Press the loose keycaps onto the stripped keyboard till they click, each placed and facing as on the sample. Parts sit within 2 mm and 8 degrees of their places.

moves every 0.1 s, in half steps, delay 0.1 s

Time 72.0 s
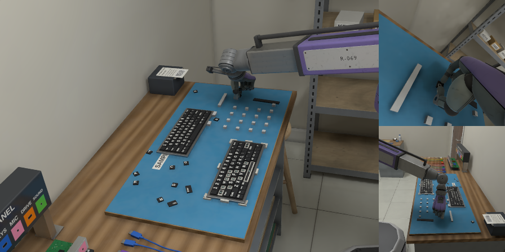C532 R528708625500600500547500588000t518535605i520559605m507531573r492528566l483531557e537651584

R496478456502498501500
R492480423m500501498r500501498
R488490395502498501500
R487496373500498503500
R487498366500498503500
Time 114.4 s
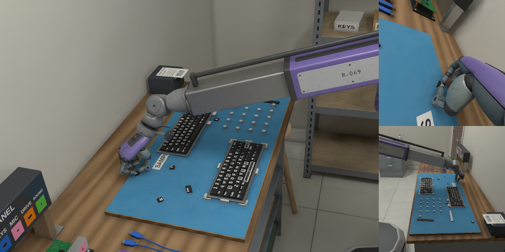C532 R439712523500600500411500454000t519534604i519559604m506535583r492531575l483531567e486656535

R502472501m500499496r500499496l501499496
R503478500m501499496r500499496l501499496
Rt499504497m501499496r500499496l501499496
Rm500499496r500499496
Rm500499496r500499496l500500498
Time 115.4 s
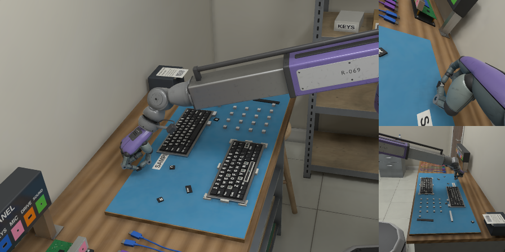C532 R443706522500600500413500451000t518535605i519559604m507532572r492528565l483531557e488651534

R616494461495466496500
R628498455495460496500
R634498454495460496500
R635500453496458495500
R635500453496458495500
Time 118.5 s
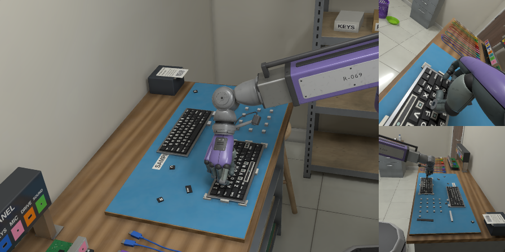C532 R509704498509600498464501407011t517526604i517569605m506535586r491531577l482531568e534647523

hold
Rl500501502 B495494500
B487485500
R502496504500500500500 B477474500
B469465500
B463458501
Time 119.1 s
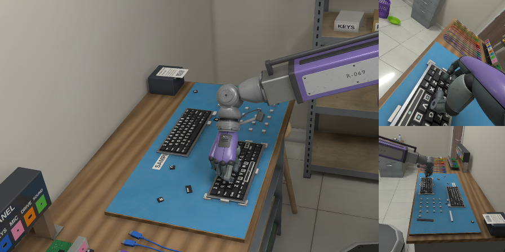C532 R513704504510600498464502407011t517526604i517569605m506536587r491531579l482532570e539647528

B461455501
B460454500
B463457500
B467462501
B473469501
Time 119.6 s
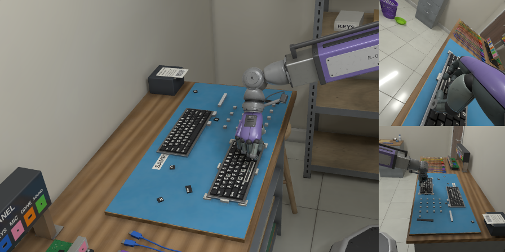C532 R534704527509600498464502407011t517526604i517569605m506536587r491531579l482532570e559647551

B481479500
B491490500
hold
hold
R500500500
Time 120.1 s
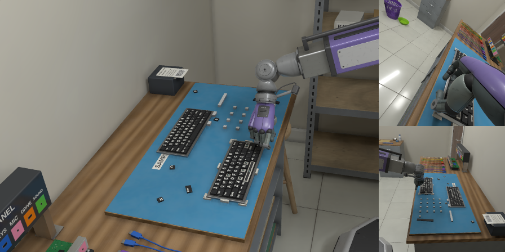C532 R543704536509600498465502406011t517526604i517569605m506536587r491531579l482532570e568647560

hold
hold
hold
R488500519
R474500540500500503500
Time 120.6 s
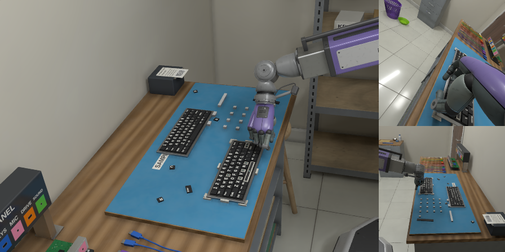C532 R543704536510600498465502406011t517526604i517569605m506536587r491531579l482532570e568647560

R455502571500502503500
R441504589501502506500
R434504601
R430502606501502506500
R427500610504502505500
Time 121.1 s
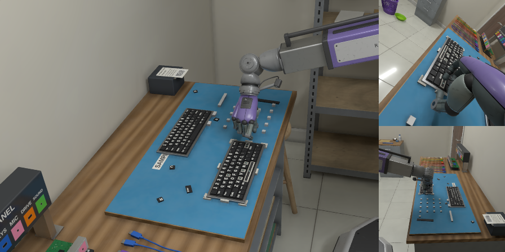C532 R530705555507600498464501407011t517526604i517569605m506536587r491531579l482532570e558648574

R427500610504502505500
R427498610502502507500
R429500607501504506500
R438502596501504506500
R445504584502502504500
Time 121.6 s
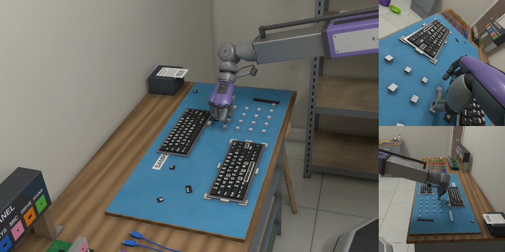C532 R512705582503600499461500408011t517526604i517569605m506536587r491531579l482532570e542649597

R459506562
R470508545503500502500
R484506523
hold
hold
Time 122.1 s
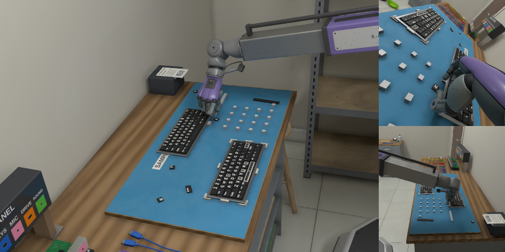C532 R503707594501600500461500408011t517526604i517569605m506536587r491531579l482532570e532651610

hold
R504512498500506503500t500504500i500496500
R507526498500510503500t500505500i501495499
R507530498i501495499
R503522500500504500500i501495499
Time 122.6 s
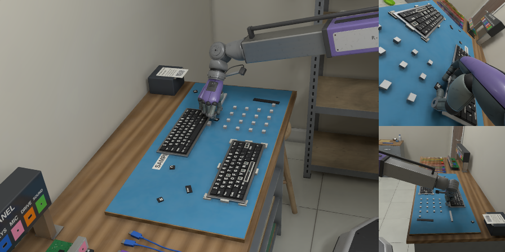C532 R504711594500600500457500410005t517530604i518565605m506536587r491531579l482532570e534653610

R503512500i500495499
Rt500502500i500496499
Rt500503500i500496500
Rt500504500i500496500
Rt500500499i500499500
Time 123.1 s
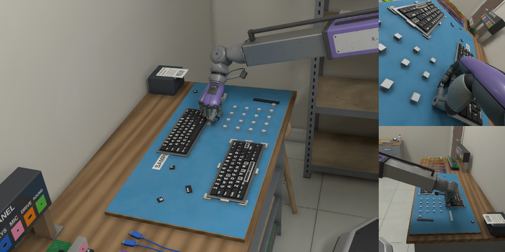C532 R504713593500600500457500410000t517533604i519560604m506536587r491531579l482532570e535656609

Rt501502498i501498498m500500498r500499498l501500499
Rt501503498i501497498m500498496r500499496l501499497
R500498500t501504498i501496498m500498496l501499496
R500492500t500504498m500498496r500499496l501499496
R500484500t500505498i501495498m500498496r500499496l502500496
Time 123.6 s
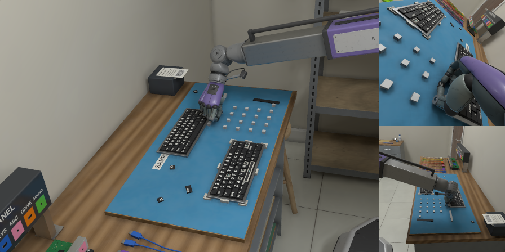C532 R504713593500600500457500410000t518534604i519559604m506534583r492531575l482531567e535656609

R502476501m500499496r500499496l502500496
R503472500m500499496r500499496l501500496
R503480500m500499496r500499496l501499496
Rm500499496r500499496l500500497
Rm500499496r500499496l500500497
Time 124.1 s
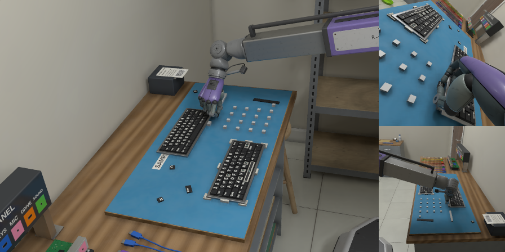C532 R504708593500600500457500410000t518535605i520559604m506532577r492529570l484530560e535652609

Rm501499496r500499496
hold
R505492491500506500500m500500497r500500497l500501499
R509480472498518499500
R518478441498536499500
R527484410497558498500m500501499r500501498
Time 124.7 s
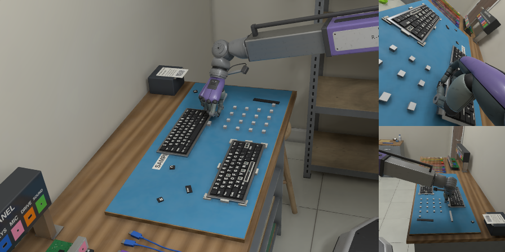C532 R505706590500600500450500414000t518535605i520559604m507532571r492528565l483531557e536651607

R534494385497572498500
R537498374497580498500
R540500371497582498500
R541498370496584499500
R541498372494582501500
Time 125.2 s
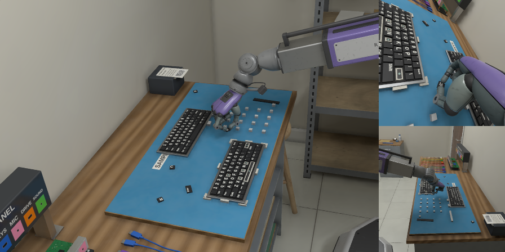C532 R513705562502600497409501459000t518535605i520559604m507532570r492529565l483531556e557648576

R537498377494580501500
R533498386494574501500
R531504395494568501500
R527508410494560501500
R521510430496548502500
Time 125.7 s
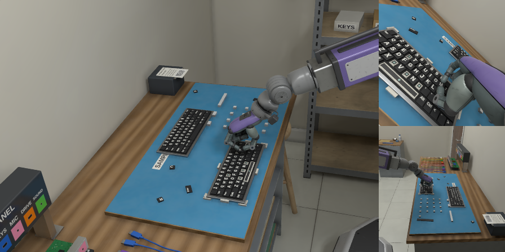C532 R521706533499600492402500520000t518535605i520559604m507532570r492529565l483531556e573648540

R513510454498534503500
R507512478
R503512492498506499500
R502510501
R500506503
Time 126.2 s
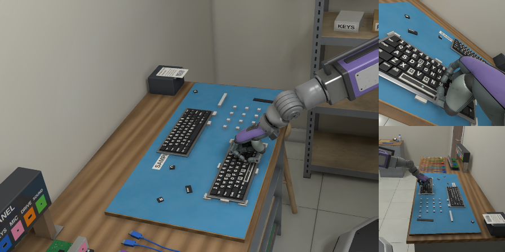C532 R524709525496600492408500539000t518535605i520559604m507532570r492529565l483531556e576650526

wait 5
R500500503
hold
hold
hold
R500496503498500499500t500503498i500497499
Rt500501500i500499500
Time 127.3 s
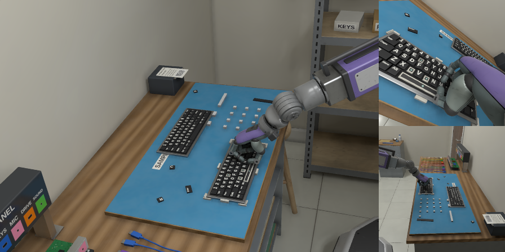C532 R524710525496600491408500539000t518535605i520559604m507532570r492529565l483531556e576651526

R502496501500500497500t500499500i500501500r500501500
Rr500500501
R502496501t500498500i500502500r500499500
R497492500t500496500i499504501m500501506r500500504l500500502
R486482495500494500500t500493501i499507501m500502509r499501507l500499506
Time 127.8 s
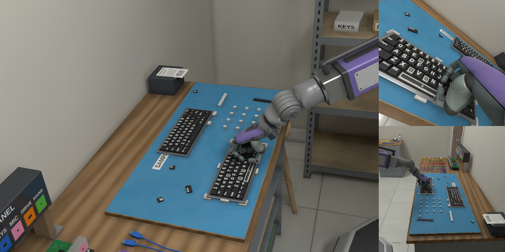C532 R524709525498600491408502539000t518534605i520560604m507532570r492529565l483531557e575650526

R469476484500488500500t499493501i498508501m500502509r499501506l499500510
R442478470503478500500t499496499m499503508r499502508l499501507
R420486460504470501500m499502507r500501503l500500503
R406494452506464499500m500501506r500501503l500501502
R398498449507460501500m500501504r500501503l500501505
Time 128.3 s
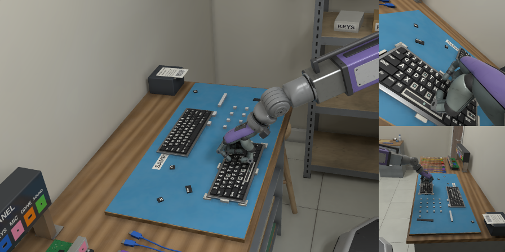C532 R513705520499600493404501527011t517526604i518569606m506536583r491530575l482531566e565648524

R395498446506460502500
R397498447506460502500
R406500452503464502500
R421504459503468502500
R441508469503476502500
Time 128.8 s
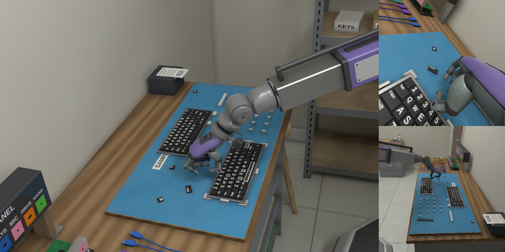C532 R489705507501600498400501495011t517526604i517569606m506536586r491532578l482532570e540648518

R459508478503482502500
R479506488
hold
hold
hold
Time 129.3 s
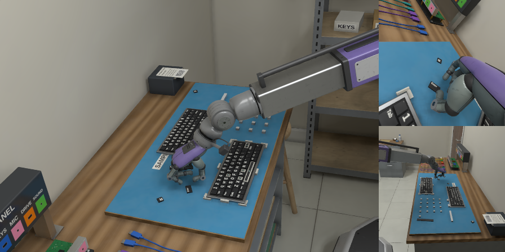C532 R479707502500600501402500482011t517526604i517569606m506536586r491532579l482532570e530651515

hold
R503512500t500502500i500498499
R502526497498502499500t500505500i500495499
R502530497
R503522500499502502500i500495500
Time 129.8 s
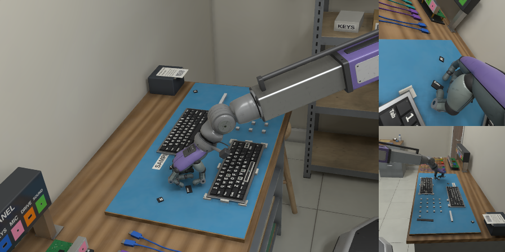C532 R480711502500600500402500483007t517529604i518567605m506536586r491532579l482532570e530653515

Ri500495500
Rt500501500i501495499
R502500501t500502500i501495499
Rt500503500i501495499
Rt500504500i500495499
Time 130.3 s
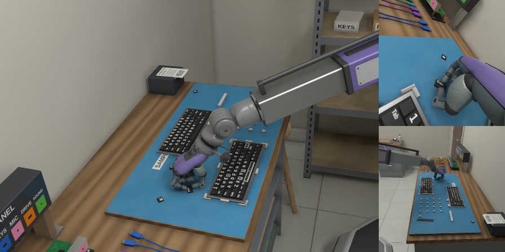C532 R480713502500600500401500483000t517532604i519559604m506536586r491532579l482532570e530656515

Rt501500499i500499499r500500499
Rt501503498i501497498m500499497r500499496l501500498
R500498503t501504497m500498496l501499496
R500492503t500505498i501495498m500498496r500499496l502499496
R502484501m500498496r500499496l502499496
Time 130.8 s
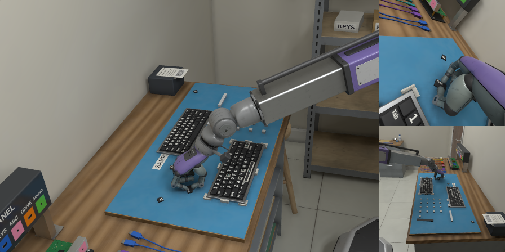C532 R480713502500600500401500483000t518534604i519559604m506535583r491531576l482532567e530656515

R502474501i501494497m500498496r500499496l501500496
R502470501m500499496r500499496l501499496
R502478501m500499496r500499496l501499496
Rm501499496r500499496l501500496
Rm501499496r500499496
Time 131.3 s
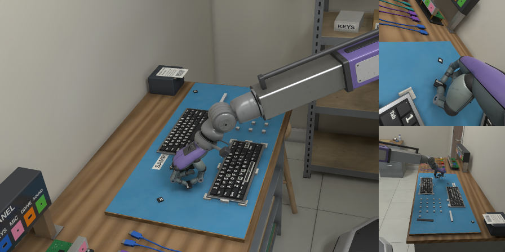C532 R480708502500600500401500483000t518535605i520559604m506533577r492529571l484530560e531652515

Rm500499496r500499496
Rm500499496r500500496l500500498
R510492510500502500500
R521480522498506499500m500500497r500500496
R541478542497512500500
R563484562497520500500
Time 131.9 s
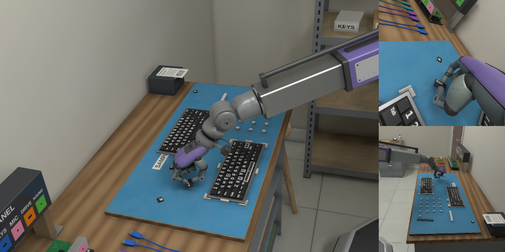C532 R481707503500600500401500485000t518535605i520559604m507532572r492529566l484531556e532650516

R581494581496526499500
R588498589496528499500
R591498591496530499500
R593498593496530499500
R593498593496530499500
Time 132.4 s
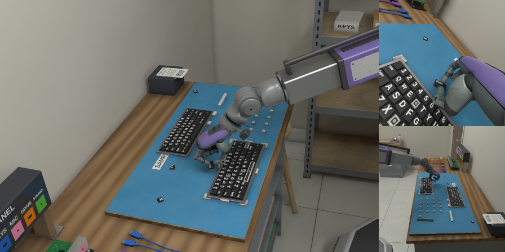C532 R499705521499600496400499505000t518535605i520559604m507532570r492528565l484531556e552648528

R594500594494530501500
R588502586494528501500
R578506576497526500500
R562510561498520499500
R544512547498514499500
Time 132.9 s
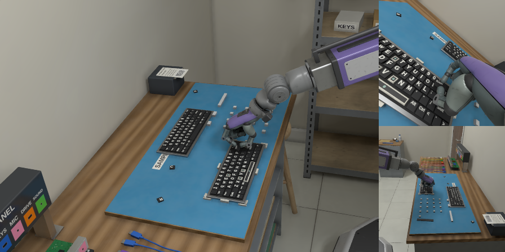C532 R521706542497600491404500529000t518535605i520559604m507532570r492528565l484531556e573648542

R529514531498510499500
R513514515
R504510505
R500508503
R502504501
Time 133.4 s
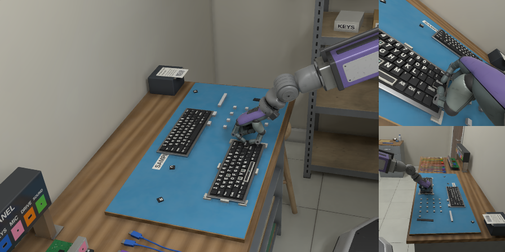C532 R527709549497599491407500536000t518535605i520559604m507532570r492528565l484531556e579650546

hold
hold
R500500500t500502498i500495497
R500502500500500497500t500501499i500498499r500500499
Rt500499500i500501500r500500501
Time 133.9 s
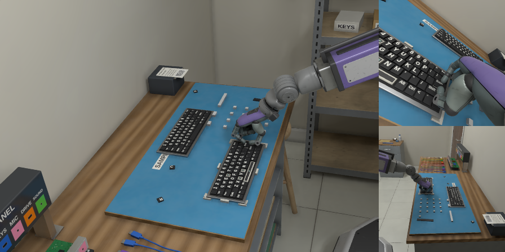C532 R527710549497600491407500536000t518535605i519559604m507532570r492528565l484531556e579651546

Rr499500500
R502496501t500498500r500500499
R502492504500498500500t500497500i500504501m500501506r500500503l499500504
R506482518500490500500t500494500i499507501m500502510r500500505l499500505
R513474535500478500500t499493500i498509501m500502511r500502508l499501510
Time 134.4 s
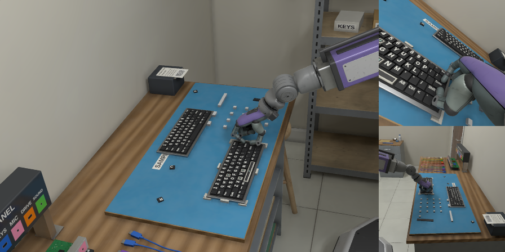C532 R527709549498600491406501535000t518532605i519562605m507532573r492528567l483530558e579650546

R522476566503462500500t499495499m499503509r500502506l500501506
R530484589503448500500i499503500m499503507
R535492608504436501500m500501503r499501503l500501502
R539496616504430501500m500501503r499501504l500501506
R539498616506428502500
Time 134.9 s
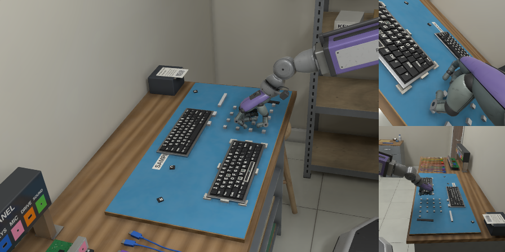C532 R534705568502600493400501497012t517526604i517569606m506535585r491530575l482532566e583647566

R539498616505428504500l500501502
R539498616505428504500l500500502
R540498618503428502500l500500501
R539500616504428501500
R539500616504430501500
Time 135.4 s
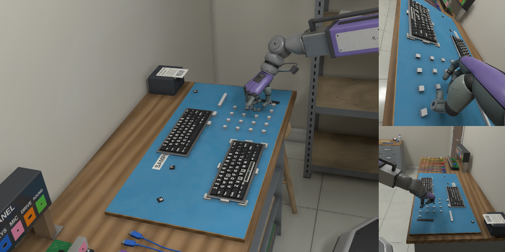C532 R543705596501600497419499441012t517526604i517569606m506536587r491531579l482532570e583648600

R536504607503436502500
R533506591503444502500
R524510567503458500500
R516510548503470500500
R509508527501482498500
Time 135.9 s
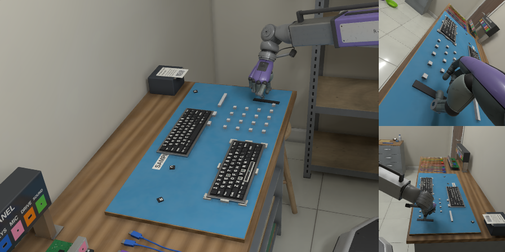C532 R550706618499600499454499411012t517526604i517569606m506536587r491531579l482532570e579649627

hold
hold
hold
hold
hold
hold
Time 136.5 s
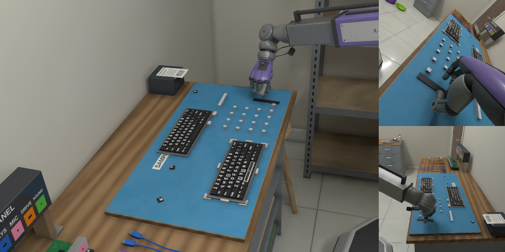C532 R551707621500600499458499409012t517526604i517569606m506536587r491531579l482532570e577650631

R500500497
hold
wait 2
R504514498t500502500i500498499
R506528495t500505500i500495499
R505532496
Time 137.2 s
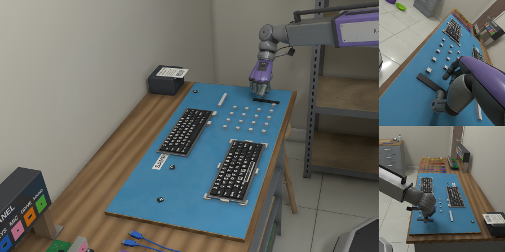C532 R551708620500600499458499409011t517526604i517569605m506536587r491531579l482532570e577651631

R504524498i501495499
Rt500502500i501495499
hold
Rt500502500i500496500
R500500500t500503500i500496500
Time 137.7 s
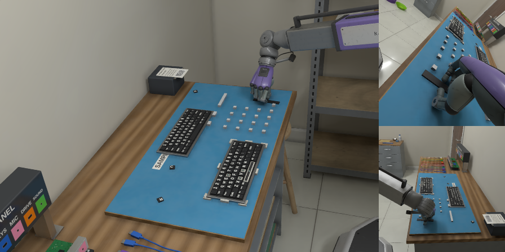C532 R552713620500600499458499409002t517531604i519562604m506536587r491531579l482532570e577655631

Rt500503500i500496499
Rt500499500i500499500
Rt500502499i500498499m500500498r500500497l500500499
Rt501503498i501497498m500498496r501499496l501499497
R501492498t501505498i501496498m500498496l501499496
R501484498t500504498m500498496r500499496l502499496
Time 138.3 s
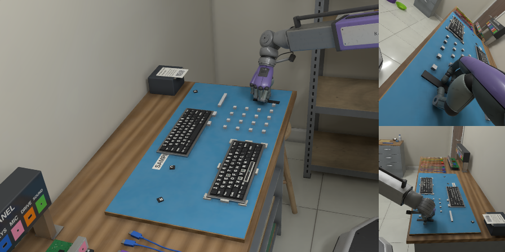C532 R552713620500600499458499409000t518534604i519559603m506535585r491531577l482532569e577655631

R500476500i501495498m500498496r500499496l501499496
R500474500m500499496r500499496l501500496
R500480500m500499496r500499496l501500496
Rm500499496r500499496l501500497
Rm501499496r500499496l501500497
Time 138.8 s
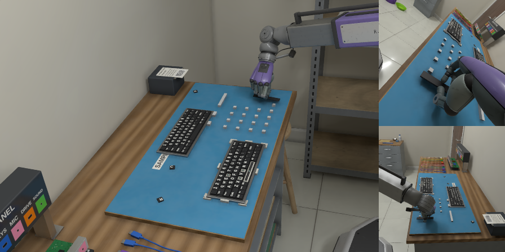C532 R552708620500600500458499409000t518535604i519559604m506533579r492529571l484531562e578651630

Rm501499496r500499496l500500497
Rm500499496r500499496
R499492489500504500500
R491482473501512498500m500500497r500500497l500501499
R480478444501524498500
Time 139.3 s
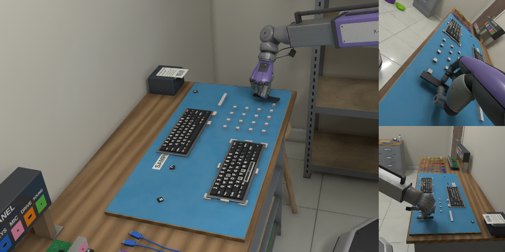C532 R551708619500600500457500410000t518535604i519559604m507531573r492528566l483530558e578651630

R470484415498538499500
R462494392498546499500m500501498r500501498
R459498380498550499500
R457498373498552499500
R458498371497554500500
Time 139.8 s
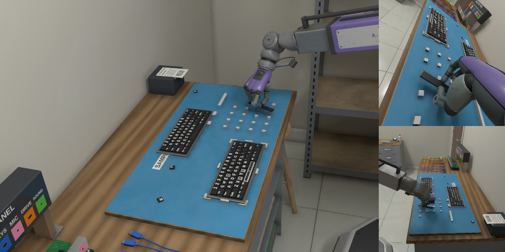C532 R543705596502600499429501429000t518535604i519559604m507532569r492529564l483531556e579648608

R462498374497554500500
R466498372497552500500
R467500370497552500500
R470500370498552503500
R472500369498554503500
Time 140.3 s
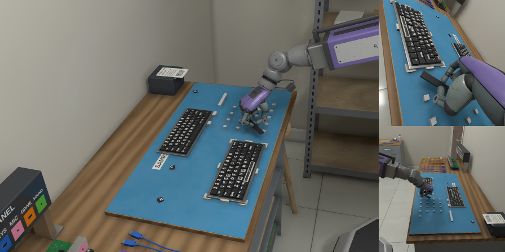C532 R534705565503600497406501467000t518535604i519559604m507532569r492529564l483531556e580647575

R475498369496554502500
R475498369496552502500
R478498369496554502500
R480498376496552502500
R484498391496546502500
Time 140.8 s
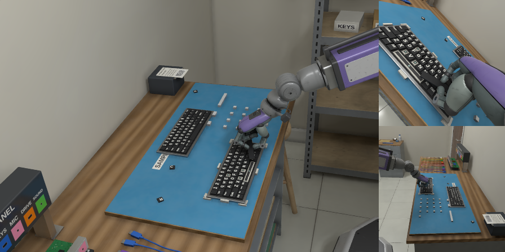C532 R528705533500600494401500511000t518535604i519559604m507532569r492529564l483531556e580647541

R486500413498538503500
R490502434499530502500
R495506458497518500500
R499512482497508500500
R500514497
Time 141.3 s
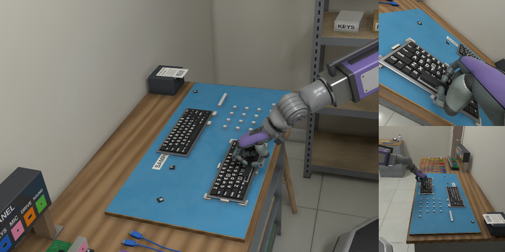C532 R525706515497600494406500535000t518535604i519559604m507532569r492529564l483531556e577648518

R500514503
R500512503
R502508501
R502504501
hold
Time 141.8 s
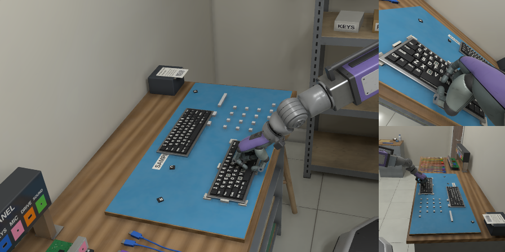C532 R525709515497600493407500536000t518535604i519559604m507532569r492529564l483531556e577651518

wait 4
R502498504
hold
hold
hold
R500498503500502497500i500495497
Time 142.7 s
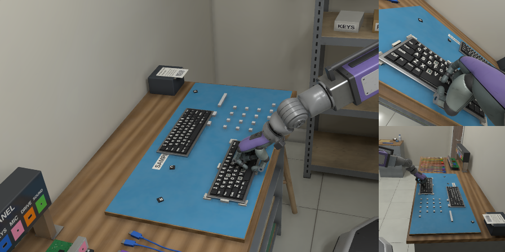C532 R525710515497600493407500536000t518535604i519559604m507532569r492529564l483531556e577651518

R500498503498502496500t500501499i500498499
Rt500499500i500501500r500500501
Rr500500501
R502496501t500498500i500501500r500500499
R499492502t500497500i500504501m500500505r500500503l500499504
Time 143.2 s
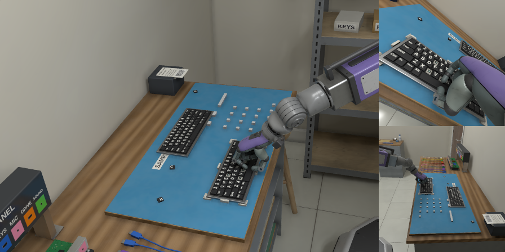C532 R525710515499600492407502536000t518534604i519560604m507532569r492529565l483531557e576651518

R481480505501496498500t500494500i499507501m500501511l499500504
R457472512503492500500t499492501i498508501m499503512r499502509l499500509
R423478521503484500500t499495500m499503510l500500505
R395488527504480501500m499503507r499501506l500501508
R373496530504476501500m500501504r500501503l500501506
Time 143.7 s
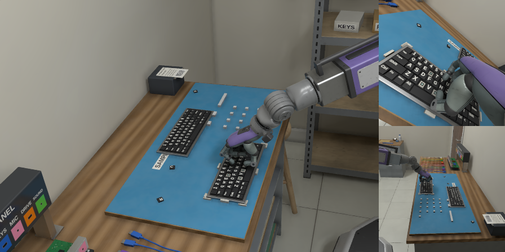C532 R515705518500600494404502530011t517526604i517569606m506535583r492530574l482531565e569648520

R366496532504474501500m500501503r500501503l500501502
R365498534504474501500l500501502
R365498534506474502500l500501502
R377500531505478504500r500500501
R398502527503480502500
